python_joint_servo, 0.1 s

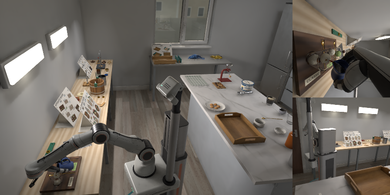R joints 1 46 71 -86 117 30, 594 -184 143, -70 -17 -70, 24 -97 0, 63, tips 22 25 177, 30 109 178, 6 110 178, -18 103 173, -39 119 155. Torso joints 472. Base. Camera 449 968 1242, -33 -82 -47, -93 37 1
arm.servo_j([0.022, 0.807, 1.246, -1.504, 2.042, 0.516])
arm.gripper.move(0.063)
arm.move_thumb(0.022, 0.025, 0.177)
arm.move_index(0.030, 0.109, 0.178)
arm.move_middle(0.006, 0.110, 0.178)
arm.move_ring(-0.018, 0.103, 0.173)
arm.move_little(-0.039, 0.119, 0.155)
torso.move(0.472)
base.move(0.000, 0.000, 0.000)

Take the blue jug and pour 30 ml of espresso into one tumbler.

arm.servo_j([0.021, 0.816, 1.233, -1.518, 2.059, 0.498])
arm.gripper.move(0.048)
arm.move_thumb(0.022, 0.049, 0.172)
arm.move_index(0.030, 0.096, 0.176)
arm.move_middle(0.006, 0.100, 0.176)
arm.move_ring(-0.018, 0.104, 0.173)
